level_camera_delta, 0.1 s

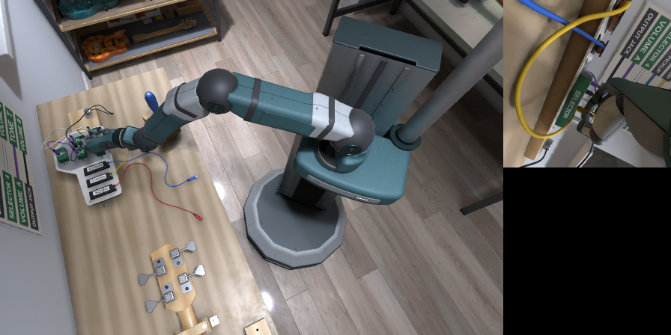R -517 840 515, -69 27 67, -71 -7 -70, 0, tips 18 36 106, 19 55 108, 7 43 66. Base. Camera 1712, 3 90 43, 100 -3 0

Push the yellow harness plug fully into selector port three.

R500503500500500500500t502517489i504483487m500500497 B500500500
